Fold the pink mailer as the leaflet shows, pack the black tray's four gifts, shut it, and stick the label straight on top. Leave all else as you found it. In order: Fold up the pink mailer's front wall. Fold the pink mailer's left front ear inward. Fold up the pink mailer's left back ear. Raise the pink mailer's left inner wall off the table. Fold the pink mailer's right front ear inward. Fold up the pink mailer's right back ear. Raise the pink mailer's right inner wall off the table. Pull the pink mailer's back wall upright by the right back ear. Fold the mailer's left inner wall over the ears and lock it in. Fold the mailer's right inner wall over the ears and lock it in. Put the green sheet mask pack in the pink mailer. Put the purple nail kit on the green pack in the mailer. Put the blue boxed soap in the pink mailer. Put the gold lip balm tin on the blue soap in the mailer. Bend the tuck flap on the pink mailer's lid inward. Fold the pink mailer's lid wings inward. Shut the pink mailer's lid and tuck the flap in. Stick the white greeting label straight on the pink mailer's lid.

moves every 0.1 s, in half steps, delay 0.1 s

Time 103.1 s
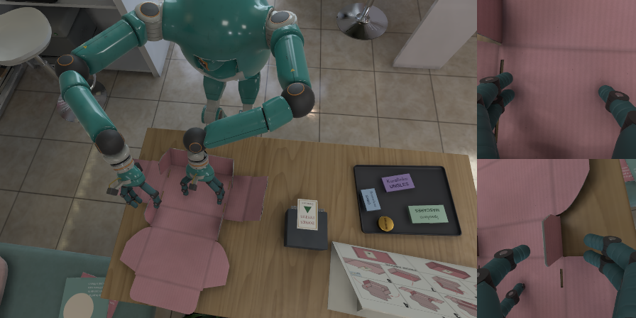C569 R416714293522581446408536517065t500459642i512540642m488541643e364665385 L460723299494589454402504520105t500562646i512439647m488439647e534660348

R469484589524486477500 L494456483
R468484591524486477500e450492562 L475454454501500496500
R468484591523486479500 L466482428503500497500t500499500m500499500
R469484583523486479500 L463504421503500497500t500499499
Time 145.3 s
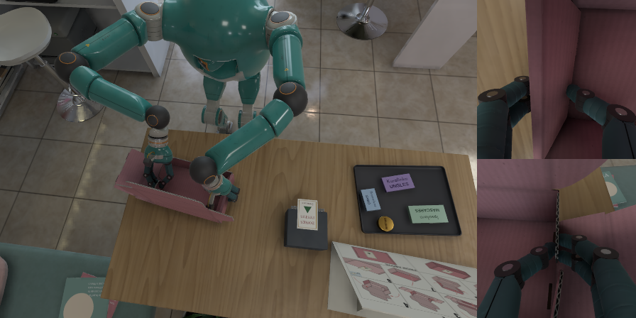C569 R424719308487573433401497516000t500493646i512508648m488507646e368660383 L479721299512599497404512526022t500520644i512481645m488481645e529659348

L510498496506500517500t500485494i500510497
L510496496505500515500t500483493m500510497
Lt500482493i500509498
L505500498501500503500t500481492i500509498m500509497
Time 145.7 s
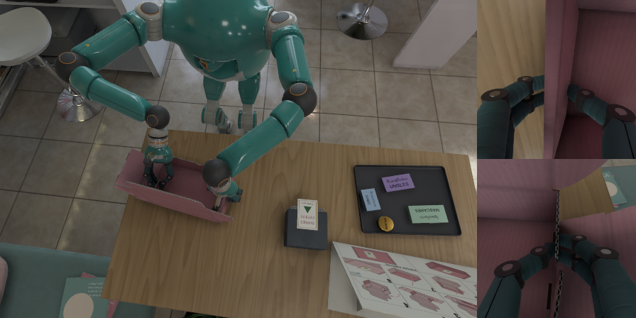C569 R424719308487573433401497516000t500493646i512508648m488507646e368660383 L481720298501600500404501527017t500520645i512485644m488485645e535660348

Lt500480492i500509498m500509498
Lt500481492i500510497m500510497
Lt500481491i500511496m500511496
Lt500482491i500512496m500512496
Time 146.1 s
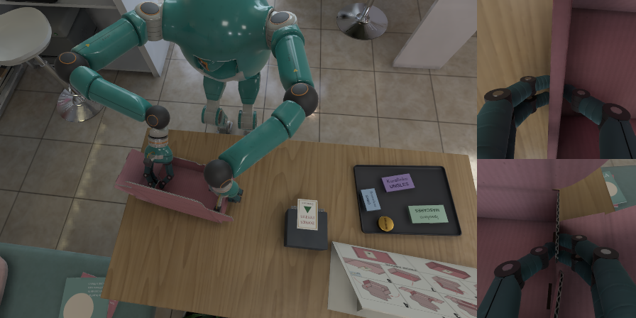C569 R424719308487573433401497516000t500493646i512508648m488507646e368660383 L481720298500600500404500527008t500513643i512488644m488488644e536661348

Lt500483492i500512496m500513496
Lt500490496i500507498m500507498
Lt500499499i500501499m500501499
Lt500501500i500499500m500498500
Lt500503500i500497500m500497500
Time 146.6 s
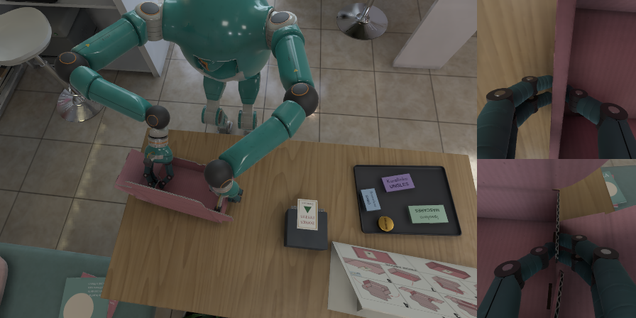C569 R424719308487573433401497516000t500493646i512508648m488507646e368660383 L482720298500600500404500527005t500511643i512489644m488489644e536661348

Lt500503500i500496500m500496500
Lt500507500i500493500m500494500
Lt500508501i500492501m500493501
Lt500508502i500493502m500493502
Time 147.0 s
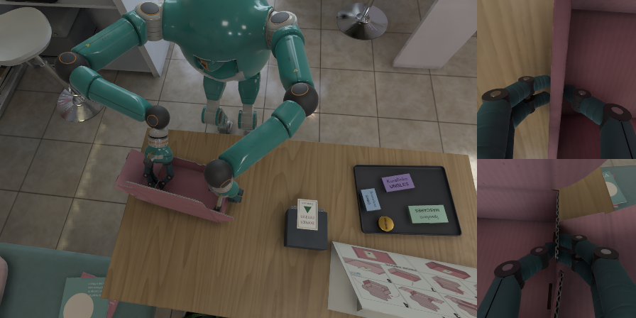C569 R424719308487573433401497516000t500493646i512508648m488507646e368660383 L481720298500600500404500527014t500516643i512485644m488485644e536661348

Li500495502m500495502
Lt500504501i500497501m500496501
hold
hold
